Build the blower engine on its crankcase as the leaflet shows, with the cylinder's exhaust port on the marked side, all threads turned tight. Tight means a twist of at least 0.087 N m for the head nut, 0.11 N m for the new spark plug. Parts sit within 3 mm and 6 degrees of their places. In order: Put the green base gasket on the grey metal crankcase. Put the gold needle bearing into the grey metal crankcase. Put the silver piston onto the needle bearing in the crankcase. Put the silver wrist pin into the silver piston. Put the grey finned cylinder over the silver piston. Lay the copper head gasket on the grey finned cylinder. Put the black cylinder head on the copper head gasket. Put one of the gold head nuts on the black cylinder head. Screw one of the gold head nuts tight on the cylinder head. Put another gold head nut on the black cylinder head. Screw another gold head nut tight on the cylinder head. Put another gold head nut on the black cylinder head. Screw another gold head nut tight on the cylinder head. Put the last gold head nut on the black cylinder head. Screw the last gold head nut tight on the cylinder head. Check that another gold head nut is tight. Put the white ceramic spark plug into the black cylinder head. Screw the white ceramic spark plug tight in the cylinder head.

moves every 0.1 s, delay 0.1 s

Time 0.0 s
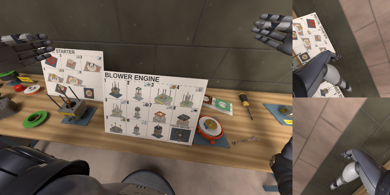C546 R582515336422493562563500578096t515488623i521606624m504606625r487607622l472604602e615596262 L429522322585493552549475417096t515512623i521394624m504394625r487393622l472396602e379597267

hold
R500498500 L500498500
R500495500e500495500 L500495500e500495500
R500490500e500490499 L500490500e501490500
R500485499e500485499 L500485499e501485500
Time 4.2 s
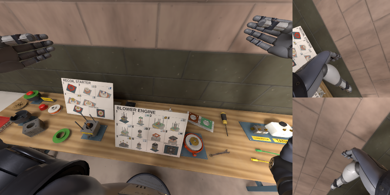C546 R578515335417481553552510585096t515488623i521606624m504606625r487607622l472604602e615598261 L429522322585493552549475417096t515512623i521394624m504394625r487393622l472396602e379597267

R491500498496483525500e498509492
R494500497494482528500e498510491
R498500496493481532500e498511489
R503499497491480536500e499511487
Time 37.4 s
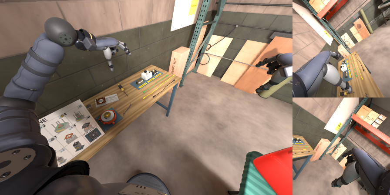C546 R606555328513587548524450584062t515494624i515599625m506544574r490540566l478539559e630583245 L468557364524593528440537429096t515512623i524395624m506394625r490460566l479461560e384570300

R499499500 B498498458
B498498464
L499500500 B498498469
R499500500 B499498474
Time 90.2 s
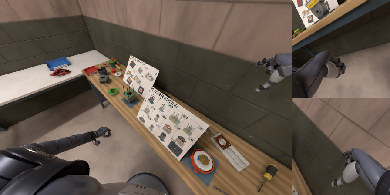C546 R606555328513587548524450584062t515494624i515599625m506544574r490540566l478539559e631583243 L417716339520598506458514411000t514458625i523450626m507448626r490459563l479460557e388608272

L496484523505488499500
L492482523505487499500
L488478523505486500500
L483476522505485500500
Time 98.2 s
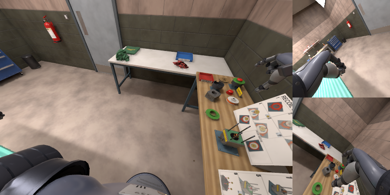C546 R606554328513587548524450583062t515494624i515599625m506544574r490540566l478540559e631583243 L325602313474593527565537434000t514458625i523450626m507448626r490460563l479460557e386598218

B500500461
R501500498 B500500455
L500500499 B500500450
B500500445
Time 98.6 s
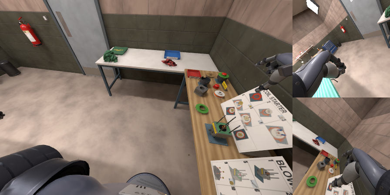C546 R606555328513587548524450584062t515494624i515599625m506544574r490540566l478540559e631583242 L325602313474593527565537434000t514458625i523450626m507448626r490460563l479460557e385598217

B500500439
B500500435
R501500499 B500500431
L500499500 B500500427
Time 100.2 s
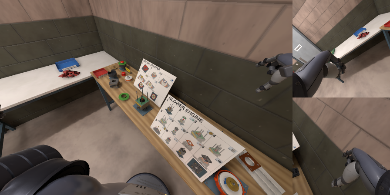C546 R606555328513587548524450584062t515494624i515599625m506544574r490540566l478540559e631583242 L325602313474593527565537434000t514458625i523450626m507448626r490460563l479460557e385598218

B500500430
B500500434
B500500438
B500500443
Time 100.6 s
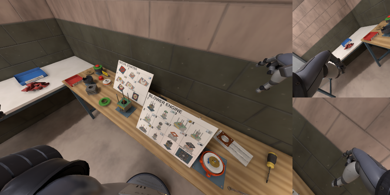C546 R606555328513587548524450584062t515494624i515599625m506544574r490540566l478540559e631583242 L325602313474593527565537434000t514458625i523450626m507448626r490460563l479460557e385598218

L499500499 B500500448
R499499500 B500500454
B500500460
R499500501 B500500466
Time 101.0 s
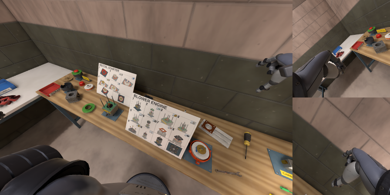C546 R606555328513587548524450584062t515494624i515599625m506544574r490540566l478540559e631583242 L325602313474593527565537434000t514458625i523450626m507448626r490460563l479460557e385598218

B500500473
L500500499 B500500479
B500500486
R499500500 L499500499 B500500492
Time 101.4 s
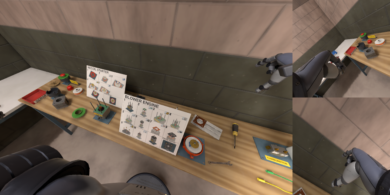C546 R606555328513587548524450583062t515494624i515599625m506544574r490540566l478540559e631583242 L325602313474593527565537434000t514458625i523450626m507448626r490460563l479460557e385598218

hold
hold
hold
hold
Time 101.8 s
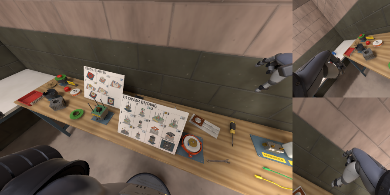C546 R606555328513587548524450584062t515494624i515599625m506544574r490540566l478540559e631583243 L324602313474593527565537434000t514458625i523450626m507448626r490460563l479460557e385598217

hold
hold
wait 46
R506503493499502500500
R514508484497504501500
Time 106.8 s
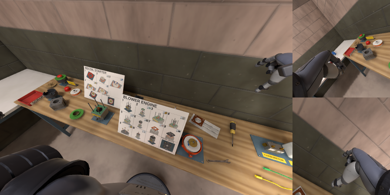C546 R606555328513587548524450584062t515494624i515599625m506544574r490540566l478540559e631583243 L324602313474593527565537434000t514458625i523450626m507448626r490460563l479460557e385598217

R522512475496505501500
R528515468495507501500
R532518463495508501500
R534519460495509501500e498508454
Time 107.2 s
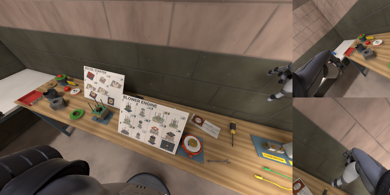C546 R615560318516589542531455584062t515494624i515599625m506544574r490540566l478540559e634583229 L324602313474593527565537434000t514458625i523450626m507448626r490460563l479460557e385598217

R534519460494510500500e491521466
R533520461494510500500
R534521461494510500500
R534522459494510499500
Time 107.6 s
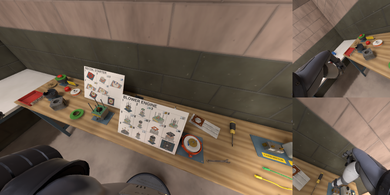C546 R630568300520592533543462582062t515494624i515599625m506544574r490540566l478540559e631591213 L324602313474593527565537434000t514458625i523450626m507448626r490460563l479460557e385598218

R533522458495510499500
R531522457495510499500
R529523456495510499500
R527523456496511499500
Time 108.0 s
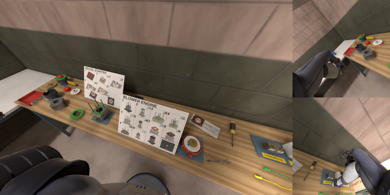C546 R645578282525594523554467577062t515494624i515599625m506544574r490540566l478540559e621604204 L324602313474593527565537434000t514458625i523450626m507448626r490460563l479460557e385598218

R525524455496511498500
R524525454497510498500
R522525453498510499500
R521525453498510500500
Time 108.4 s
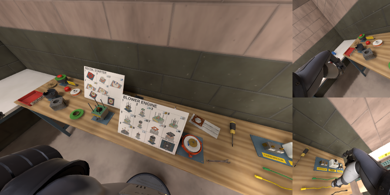C546 R656588262530594514565469569062t515495624i515599625m506544574r490540566l478540559e609614195 L324602313474593527565537434000t514458625i523450626m507448626r490460563l479460557e385598217

R520525453498510500500
R519526453499510499500
R518525453500510499500
R519525452501510500500
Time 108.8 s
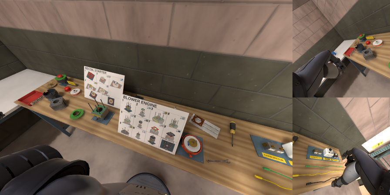C546 R666599240532594508574469560062t515495624i515599625m506544574r490540566l478540559e595622189 L324602313474593527565537434000t514458625i523450626m507448626r490460563l479460557e385598217

R519525452502510500500
R518525452502509500500
R518524452502509500500
R518524452503509501500
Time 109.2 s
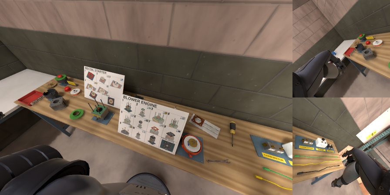C546 R674610219533594506582468547062t515494624i515599625m506544574r490540566l478540559e584625185 L324602313474593527565537434000t514458625i523450626m507448626r490460563l479460557e386598217

R518525452504509501500
R518524452504509500500
R516522456504509500500
R514519462504508500500
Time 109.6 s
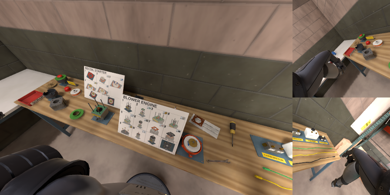C546 R682620198533594507588467534062t515495624i515599625m506544574r490540566l478540559e580626183 L324602313474593527565537434000t514458625i523450626m507448626r490460563l479460557e386598217

R511514471503506500500
R508509481501504500500
R504505491
hold
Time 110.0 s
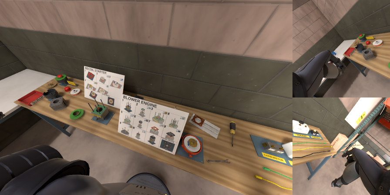C546 R687627185533594509591466524062t515494624i515599625m506544574r490540566l478540559e580625182 L324602313474593527565537434000t514458625i523450626m507448626r490460563l479460557e385598218

R500500500500500500500
hold
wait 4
L500501500
R500503500e501505502 L500503500e500504500
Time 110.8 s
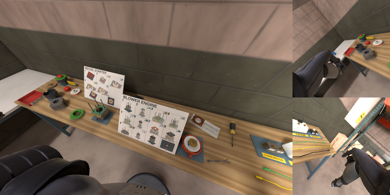C546 R688627184533594508591466524062t515494624i515599625m506544574r490540566l478540559e580625182 L324602313474593527565537434000t514458625i523450626m507448626r490460563l479460557e386598217

R500507500e501509502 L500506500e499507500
R500510500e501511501 L500509500e499510500
R500512500e500513500 L500513500e500513500
R500516500e500516500 L500516500e500517500
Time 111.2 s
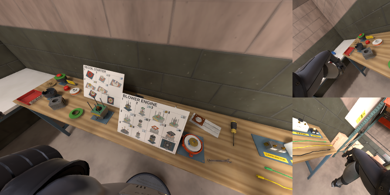C546 R688627184533594508591466524062t515494624i515599625m506544574r490540566l478540559e580624183 L324602313474593527565537434000t514458625i523450626m507448626r490460563l479460557e385597217

R500519500e500519500 L500519500e500519500
R500521500e500520500 L500521500e500521500
R500524500e499521501 L500524500e501522500
R500524500e498521501 L500524500e501522500
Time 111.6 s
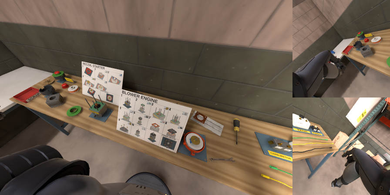C546 R688628184533594508591466524062t515494624i515599625m506544574r490540566l478540559e580624183 L324603313474593527565537434000t514458625i523450626m507448626r490460563l479460557e386597217

R500522500e499521500 L500522500e501521500
R500521500e500521500 L500521500e500521500
R500521500e500521500 L500521500e500521500
R500520500e500521500 L500520500e500520500
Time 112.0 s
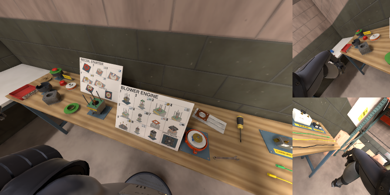C546 R688629184533594509591466524062t515494624i515599625m506544574r490540566l478540559e580624183 L324604313474593527565537434000t514458625i523450626m507448626r490460563l479460557e386598217

R500520500e500520500 L500520500e500520500
R500520500e500520500 L500520500e500520500
R500520500e500520500 L500520500e500520500
R500520500e500520500 L500520500e500520500
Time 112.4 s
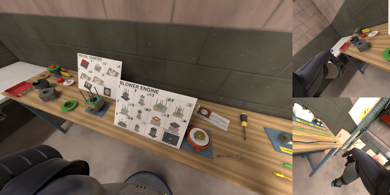C546 R688629184533594508591466524062t515494624i515599625m506544574r490540566l478540559e580624183 L324604313474593527565537434000t514458625i523450626m507448626r490460563l479460557e386598217

R500520500e500520500 L500520500e500520500
R500519500e500520500 L500519500e500520500
R500519500e500520500 L500519499e500519500
R500520500e500520500 L500520500e500520500
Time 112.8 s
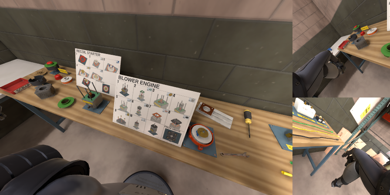C546 R688629184533594508591466524062t515494624i515599625m506544574r490540566l478540559e580624183 L324604313474593527565537434000t514458625i523450626m507448626r490460563l479460557e386598217

R500520500e500520500 L500521500e500520500
R500520500e500520500 L500520500e500520500
R500519500e500520500 L500519500e500520500
R500519500e500520500 L500519500e500520500
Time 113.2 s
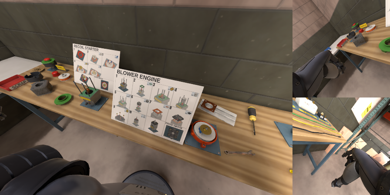C546 R688629184533594508591466524062t515494624i515599625m506544574r490540566l478540559e580624183 L324604313474593527565537434000t514458625i523450626m507448626r490460563l479460557e386598217

R500519500e500520500 L500519500e500519500
R500519500e500520500 L500519500e500519500
R500521500e500520500 L500521500e500520500
R500521500e500520500 L500520500e500520500
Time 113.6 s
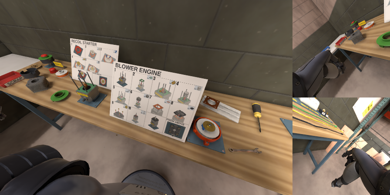C546 R688629184533594508591466524062t515494624i515599625m506544574r490540566l478540559e580624183 L324604313474593527565537434000t514458625i523450626m507448626r490460563l479460557e386598217

R500520500e500520500 L500519500e500520500
R500520500e500520500 L500520500e500520500
R500519500e500520500 L500520500e500520500
R500520500e500520500 L500520500e500520500
